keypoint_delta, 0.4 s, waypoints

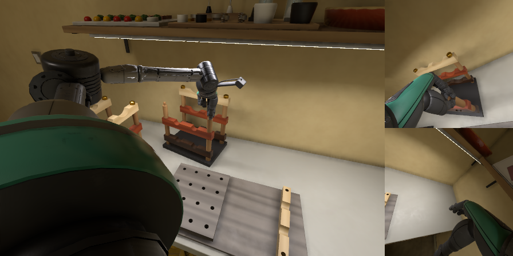R 429 193 93, 0 100 0, 82 0 57, 96, tips 15 -12 123, 21 106 124, 4 106 125, -13 107 122, -28 104 102. L 68 355 639, 0 100 3, -11 3 -99, 2, tips 15 -36 125, 24 -50 125, 6 -57 126, -10 -41 59, -22 -41 53. Base. Head 56 33. Camera 617, -1 55 84, 100 1 0

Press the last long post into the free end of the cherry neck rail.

R500500500 L502482492499501494502500505t500503500i500498500m500498500r500500500l500500500 B500500500
